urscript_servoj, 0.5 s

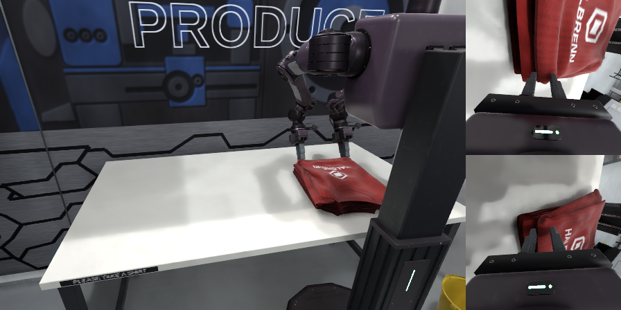R joints 82 2 -136 53 -70 47 48, 433 -116 897, -56 0 -83, -83 0 56, 29. L joints 82 1 -134 52 -71 46 49, 434 105 897, -55 0 -83, -83 0 55, 28. Torso joints 869. Base. Camera -615 569 1400, 91 -12 -41, -13 -99 1
servoj([1.4391, 0.0350, -2.3684, 0.9175, -1.2217, 0.8249, 0.8418]) # right
rq_move(189) # right
servoj([1.4319, 0.0223, -2.3429, 0.9089, -1.2322, 0.8029, 0.8524]) # left
rq_move(190) # left
set_torso([0.869])
set_base([0.000, 0.000, 0.0000])

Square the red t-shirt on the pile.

servoj([1.5015, 0.1370, -2.2685, 1.0702, -1.1774, 0.6404, 0.9308]) # right
servoj([1.4938, 0.1131, -2.2531, 1.0511, -1.1916, 0.6332, 0.9323]) # left
set_base([0.000, 0.000, -0.0001])
